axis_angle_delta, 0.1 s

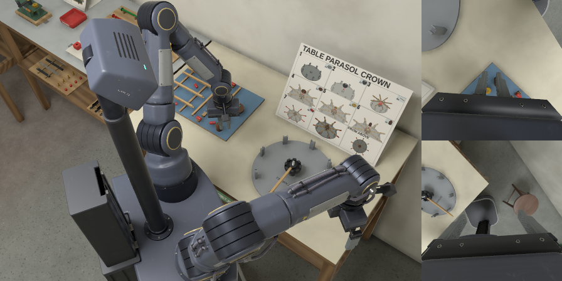R 403 -261 332, 0 0 -100, -15 -99 0, 110. L 309 327 98, 0 0 -100, -94 34 0, 17. Base. Camera 3 -648 1364, 15 59 -80, 94 -34 -8

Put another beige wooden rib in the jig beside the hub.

right position: 0.0 0.0 0.0
left position: -2.5 6.3 0.0; rotation: 0.00 0.00 1.00 13.0
base: 0.0 0.0 0.0
